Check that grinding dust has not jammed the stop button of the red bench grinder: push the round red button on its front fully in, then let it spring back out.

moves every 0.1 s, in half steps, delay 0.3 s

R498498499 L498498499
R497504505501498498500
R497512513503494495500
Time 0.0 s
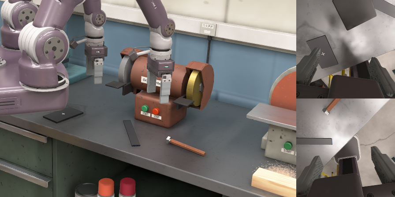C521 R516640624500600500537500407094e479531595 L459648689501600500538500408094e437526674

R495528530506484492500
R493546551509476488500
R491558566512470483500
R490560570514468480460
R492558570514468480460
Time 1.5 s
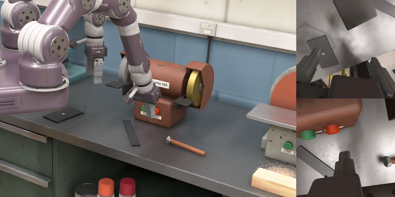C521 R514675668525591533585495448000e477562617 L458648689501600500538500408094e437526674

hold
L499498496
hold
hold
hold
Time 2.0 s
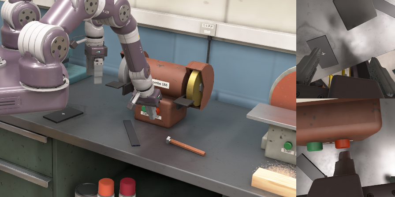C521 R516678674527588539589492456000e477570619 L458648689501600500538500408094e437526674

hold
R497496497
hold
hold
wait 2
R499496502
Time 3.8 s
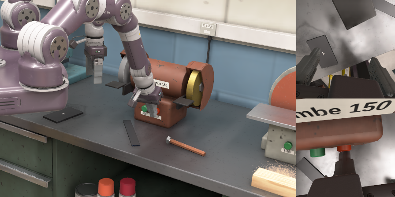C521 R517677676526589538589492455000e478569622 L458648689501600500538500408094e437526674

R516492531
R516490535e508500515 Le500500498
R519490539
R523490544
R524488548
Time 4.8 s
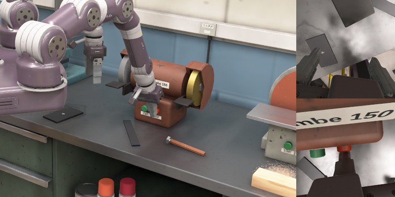C521 R517677677525591534589493455000e480568626 L458647688501600501538500408094e437526674

hold
R502504508
R497504497
R490504482
R478500460
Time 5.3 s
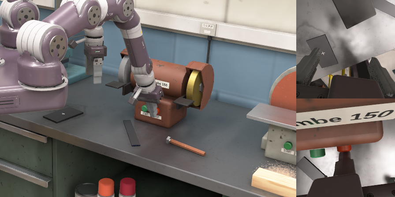C521 R517677676525591534589493455000e480567625 L458647688501600500538500408094e437526674

R470488443500500498540
R466476432500500498540
R463470431500500500540
R470472443500500500540
R481476461498500500536
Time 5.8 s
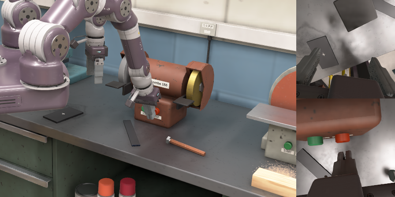C521 R513676670525590535589493455018e476566618 L459648690501600500538500408094e437526674

R489486480
hold
R497498497
hold
hold
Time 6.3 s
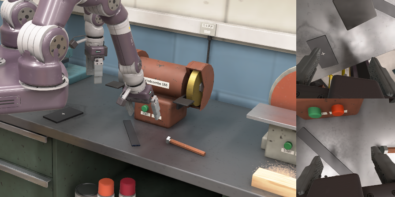C521 R507670658525590535589492455094e470559608 L459648689501600500538500408094e437526674

hold
hold
hold
hold
hold
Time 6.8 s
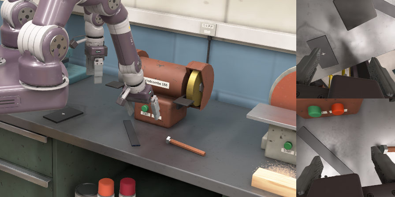C521 R507670658525591534589492455094e470559608 L459648689501600500538500408094e437526674

hold
hold
hold
hold
hold
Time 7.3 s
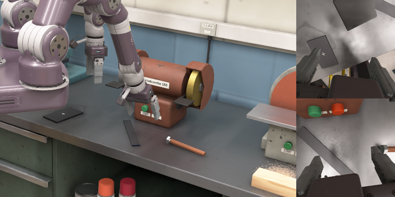C521 R507670658525591534589492455094e470559608 L459648689501600500538500408094e437526674

hold
hold
hold
hold
hold
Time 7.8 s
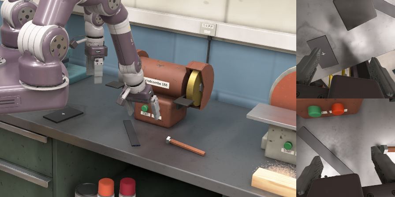C521 R507670658525591534589492455094e470559608 L459648689501600500538500408094e437526674

done
